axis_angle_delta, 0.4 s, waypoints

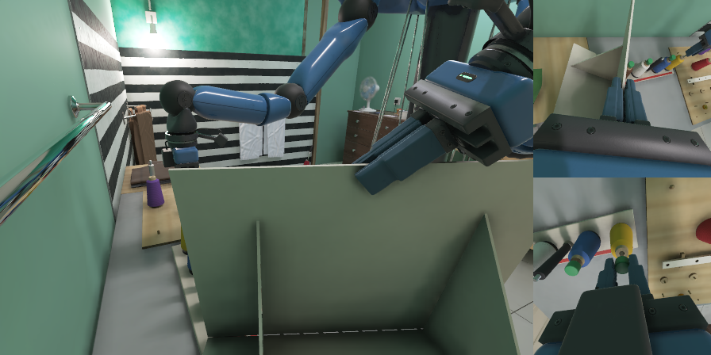R 660 -311 172, 0 -1 -100, -38 -92 1, 21. L 711 133 353, 41 -60 -69, -70 -69 18, 7. Base. Camera 967 227 443, -69 -63 -36, -68 73 2

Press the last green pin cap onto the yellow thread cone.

right position: 0.0 0.1 -1.7; rotation: 0.31 -0.94 0.15 0.1; gripper: 0.0
left position: -0.1 0.0 0.1; gripper: 0.0
base: 0.0 0.0 0.0
